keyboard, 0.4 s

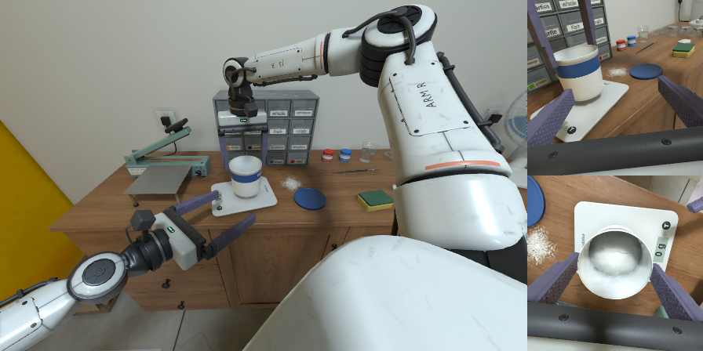R -59 300 491, -1 100 2, -98 0 -22, 107. L -85 329 325, 62 18 76, 77 0 -64, 128. Camera 1240, 0 58 82, 100 0 0

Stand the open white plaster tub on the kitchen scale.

R> f15 x14
